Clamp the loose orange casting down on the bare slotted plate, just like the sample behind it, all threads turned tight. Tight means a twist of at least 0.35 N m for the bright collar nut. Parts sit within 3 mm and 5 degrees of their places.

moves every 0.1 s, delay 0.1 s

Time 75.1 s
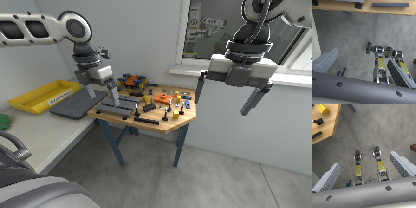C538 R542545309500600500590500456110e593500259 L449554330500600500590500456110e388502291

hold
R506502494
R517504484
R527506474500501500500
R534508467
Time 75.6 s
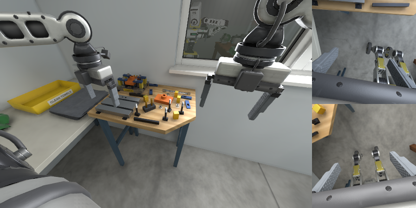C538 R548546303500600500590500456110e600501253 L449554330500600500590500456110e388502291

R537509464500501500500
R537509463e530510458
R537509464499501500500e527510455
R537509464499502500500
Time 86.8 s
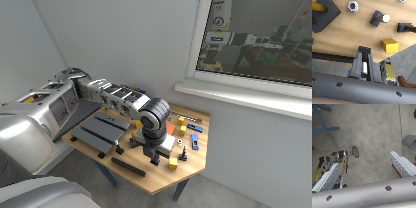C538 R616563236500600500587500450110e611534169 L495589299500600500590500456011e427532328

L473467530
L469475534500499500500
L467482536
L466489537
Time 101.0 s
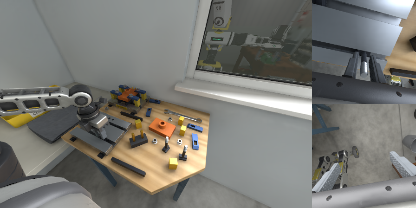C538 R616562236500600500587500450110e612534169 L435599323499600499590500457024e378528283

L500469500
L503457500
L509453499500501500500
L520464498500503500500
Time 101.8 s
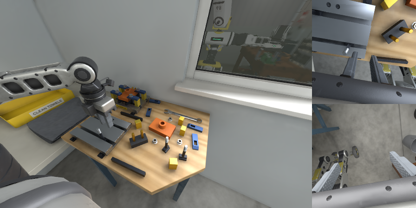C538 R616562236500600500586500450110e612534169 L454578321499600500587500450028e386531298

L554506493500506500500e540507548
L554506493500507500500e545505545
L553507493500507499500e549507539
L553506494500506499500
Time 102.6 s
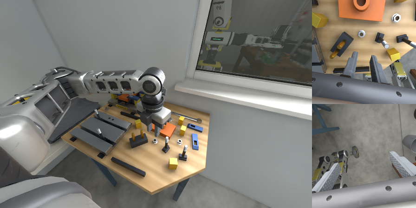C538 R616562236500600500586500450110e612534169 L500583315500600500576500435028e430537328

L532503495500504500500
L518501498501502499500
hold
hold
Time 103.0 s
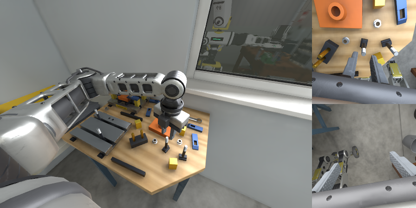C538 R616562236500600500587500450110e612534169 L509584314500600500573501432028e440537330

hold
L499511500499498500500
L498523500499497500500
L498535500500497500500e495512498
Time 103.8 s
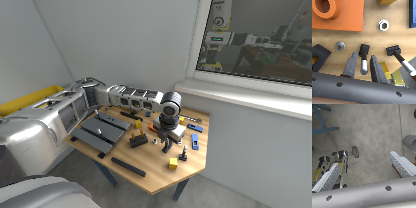C538 R616563236500600500587500450110e612534169 L509602314500600500576500434028e438545328

hold
hold
L500499500500500500472
hold
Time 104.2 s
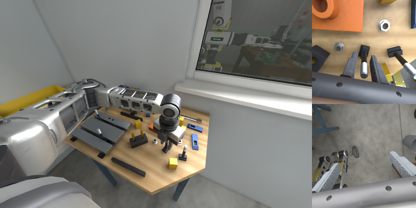C538 R616563236500600500587500450110e611534169 L509602314500600500576500434022e438546328

hold
L500500500
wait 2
L498484500500501500500
L495468501500502500500
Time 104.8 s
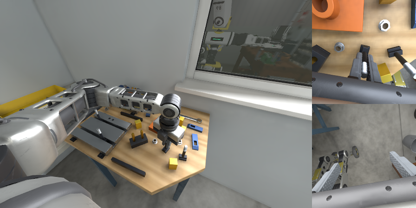C538 R616563236500600500586500450110e611534169 L508600314500600500575500434011e438545328

L487457504500504500500
L478455506500507500500
L467459509500510500500
L459466511500513500500
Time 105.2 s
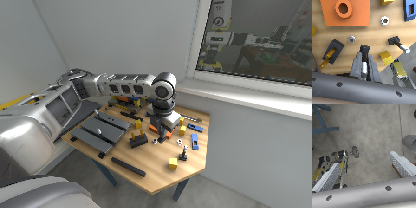C538 R616563236500600500587500450110e611534169 L499582316500600500568500427011e428536328

L453475512500515500500
L450482513500515501500
L448488513500516501500
L447492513500517500500
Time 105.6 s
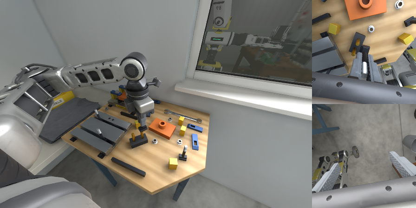C538 R616563236500600500587500450110e611534169 L478573322500600500550500413011e407532318

L447496513500517500500
L447499514500517501500
L447501515500517501500
L447503514500517500500
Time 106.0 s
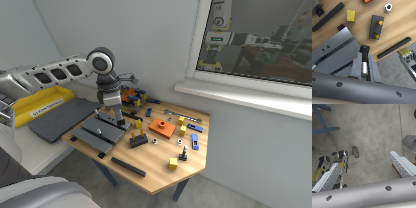C538 R616563236500600500586500450110e611534169 L455572328500600500527500404011e389530302

L447505513500517500500
L447506514500517501500
L447508514500517501500e483496467
L447509514500517500500e487498470
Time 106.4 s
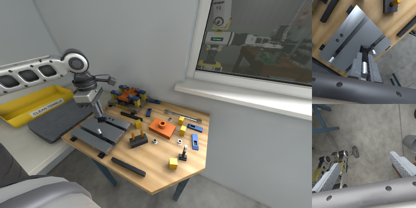C538 R616563236500600500587500450110e611534169 L432575334500600499502499400011e379528285

L447510514501517500500e490500474
L448511513501517501500e493498478
L449514513500517501500
L450518513500516500500
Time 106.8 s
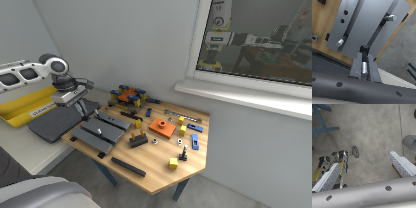C538 R616563236500600500586500450110e612534169 L409580340500600499478499403011e376527276

L453523512500515500500
L458527511501514501500
L470530508501510501500
L484528504500506500500
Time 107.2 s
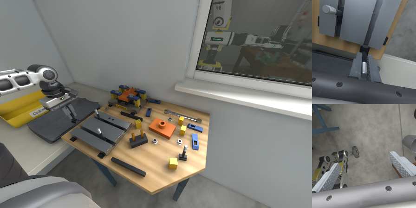C538 R616563236500600500587500450110e612534169 L391592344500600500460500408011e376526275

L495517502500503500500
L499505501
hold
hold
hold
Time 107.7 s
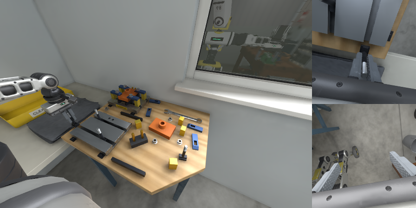C538 R616563236500600500586500450110e612534169 L390596345500600500457500410011e376526276

hold
L501503500
L502507500
L502508500
L502506499
L506503497
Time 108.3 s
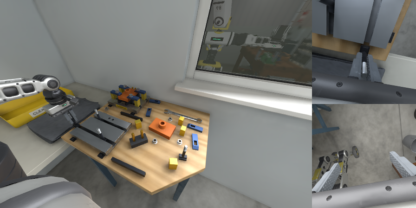C538 R616563236500600500587500450110e612534169 L391599345500600500457500410011e376526276

L509501496
L506499497
L502499499500499500500
hold
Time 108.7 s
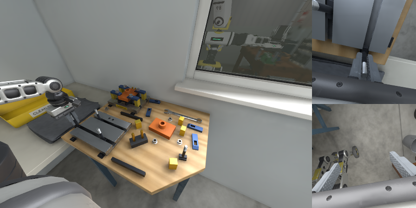C538 R616563236500600500587500450110e612534169 L393599344500600500458500409011e376526276

hold
L511500495
L522500490
L528499486e499502497
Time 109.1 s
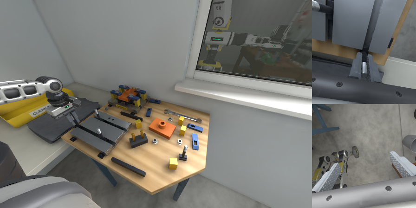C538 R616563236500600500587500450110e612534169 L396599342500600500458500409011e376526275

L530500486
L527500487
L522500489
L513500494
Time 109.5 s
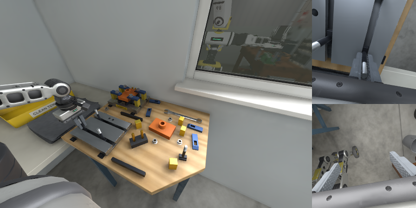C538 R616563236500600500587500450110e612534169 L408600336499600500458500409011e376526274

hold
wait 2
L499500500500500500513
hold
hold
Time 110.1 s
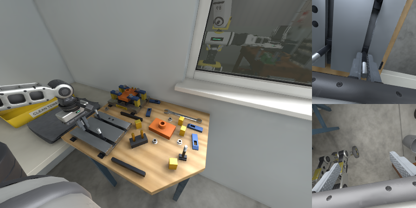C538 R616563236500600500587500450110e612534169 L410600335500600500458500409011e376526275

L500500500
hold
hold
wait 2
L500485500
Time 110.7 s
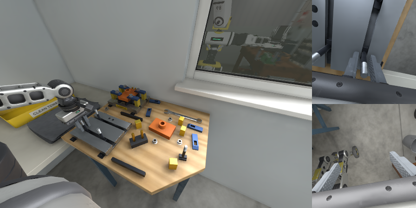C538 R616563236500600500586500450110e612534169 L410600335500600500458500409024e376526275

L501470500
L505458499
L510455498
L522466494500499500500
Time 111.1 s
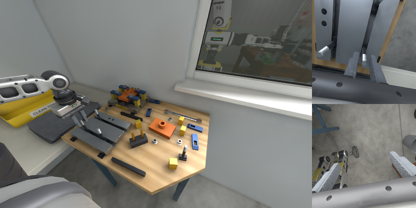C538 R616563236500600500586500450110e612534169 L411586335500600500458500409024e376526273

L534482491500498500500
L544495489500497500500
L549501487499497500504
L551503486499497500500
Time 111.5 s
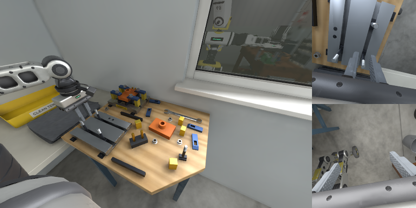C538 R616563236500600500586500450110e612534169 L427579331499600501461500408024e378527280

L551503487500497500500
L551503487500497500500
L551503487500497499500
L552503487500497499500e527508542
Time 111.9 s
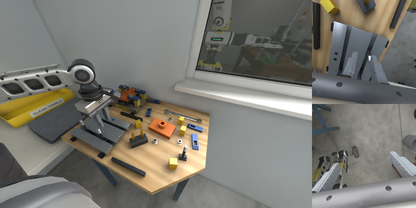C538 R616563236500600500587500450110e612534169 L449580325499600500465500406028e386531297

L551503486499497500500e534506544
L551502486500497500500
L551503487500496499500
L551503487500496499500
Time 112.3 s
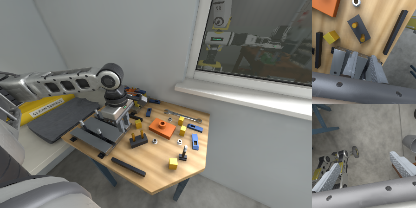C538 R616563236500600500587500450110e611534169 L471581319499600500469500405028e402534315

L551503486500497500500
L551503486500497500500
L551503487500497499500e553501522
L551502487500497499500e554500517
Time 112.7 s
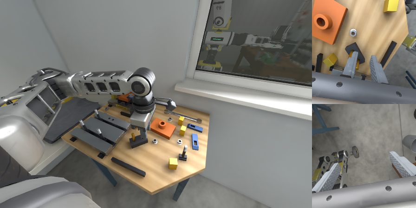C538 R616563236500600500587500450110e612535169 L493583313499600500474500403028e426536327

L551502486500497499500
L551502486500497499500
L549503487500497500500
L541502489500498500500
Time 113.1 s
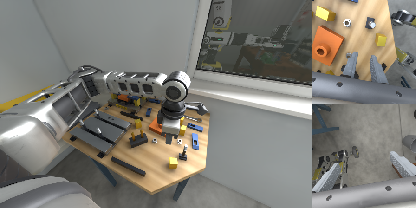C538 R616562236500600500587500450110e612534169 L515583307499600500479500402028e451536330

L531502492500499499500
L517501496500499499500
hold
hold
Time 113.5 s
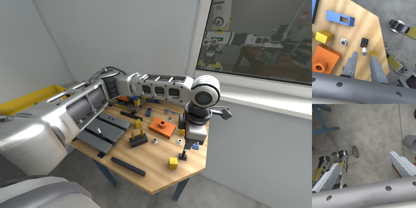C538 R616562236500600500587500450110e612534169 L526583304499600500481500402028e459537330

hold
hold
hold
L499511500500501500500
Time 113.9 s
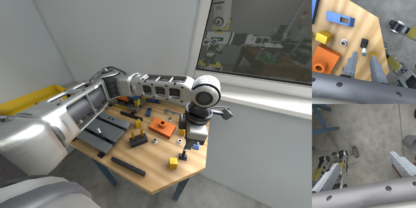C538 R616562236500600500587500450110e612534169 L526583304500600500481500402028e459537330

L499523499
L499534499
L500539500
L500531500
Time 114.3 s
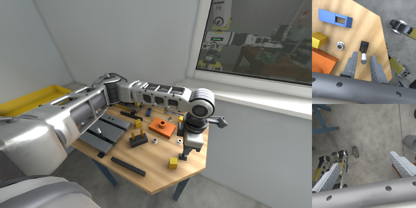C538 R616562236500600500586500450110e612534169 L526597304499600500480500402028e458544329

L500517500
L500506500
hold
hold
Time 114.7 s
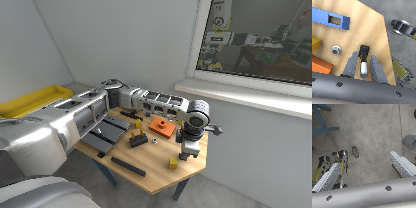C538 R616562236500600500586500450110e612534169 L526601304500600500480500402028e458546328

L500500500500500500472
hold
hold
hold
